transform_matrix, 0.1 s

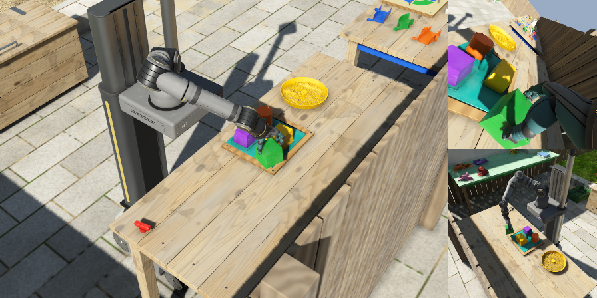R 484 50 117, 0 0 -100, 32 95 0, 61, tips 13 3 105, 18 76 105, 4 76 105. Base. Camera 1181 -1033 1335, -46 56 -69, 78 63 -2
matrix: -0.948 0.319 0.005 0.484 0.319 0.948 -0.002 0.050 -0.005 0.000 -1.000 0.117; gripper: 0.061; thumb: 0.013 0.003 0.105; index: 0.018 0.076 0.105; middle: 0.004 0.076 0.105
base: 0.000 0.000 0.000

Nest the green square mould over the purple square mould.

matrix: -0.983 0.184 -0.002 0.421 0.184 0.983 0.003 0.079 0.003 0.002 -1.000 0.136; gripper: 0.046; thumb: 0.013 0.014 0.105; index: 0.017 0.069 0.106; middle: 0.004 0.073 0.104
